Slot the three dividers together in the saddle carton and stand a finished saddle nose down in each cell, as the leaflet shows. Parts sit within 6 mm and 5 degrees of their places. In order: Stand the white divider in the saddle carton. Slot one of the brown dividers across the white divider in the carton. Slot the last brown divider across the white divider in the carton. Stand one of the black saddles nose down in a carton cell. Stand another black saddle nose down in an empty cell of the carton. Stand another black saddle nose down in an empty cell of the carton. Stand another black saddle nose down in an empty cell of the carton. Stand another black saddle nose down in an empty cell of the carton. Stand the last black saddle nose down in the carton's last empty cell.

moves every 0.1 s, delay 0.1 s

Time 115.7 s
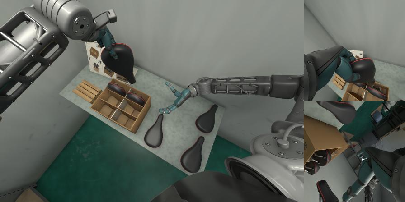C568 R513640309401494515483545412096t515473614i521619615m504620617r488621613e630576292 L457585339519598498522493403029t515478624i524434625m506434625r490458556e403552240 E470568

R522530465499489485500 L477505489502518504500
R522531465499488484500 L476506489502517504500
R522530465500488484500 L476507489502517504500
R524529465500488485500 L476509489502517504500e485509483
R525528465499488485500 L477511489502518504500e487510485
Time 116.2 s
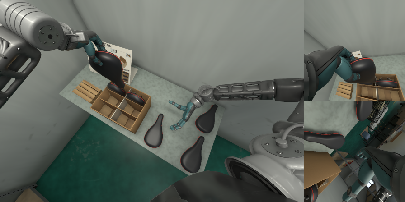C568 R524657289402521495514545412096t515473614i521619615m504620617r488621613e631575290 L444589334510599497491498400029t515478624i524434625m506434625r490458556e393557231 E470568

R527527467499488484500 L477514489501518504500e488512485
R528526468500488484500 L477515490501517504500e489511484
R528525468500488485500 L478515490502516503500
R529525468500489485500 L480514490502515503500
R529524469500489484500 L484510493501511503500
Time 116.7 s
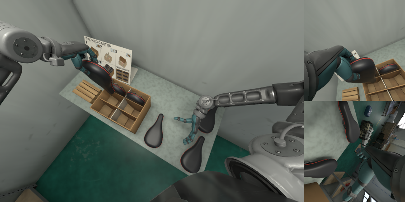C569 R545675270415546473545536418096t515473614i521619615m504620617r488621613e637580290 L437600326503600499462500408029t515478624i524434625m506434625r490458556e394567221 E470568

R529523470499488484500 L490507496501507502500
R530521471499488485500 L495502498501504501500
R531520472500488485500e494510504 Lt506459483m499520491r499499499
R531519473500488484500e493511505
R530518475500488484500
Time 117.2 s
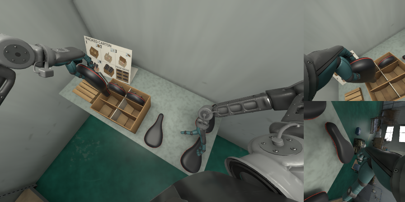C569 R562687254439567457569520431096t515473614i521619615m504620617r488621613e634585291 L433602324500600500453500412029t515478624i524434625m506434625r490457556e393568220 E470568

R530517475499489485500
R527516477500490486500 L500500500
R521512482500493489500
R513508488500495493500
hold
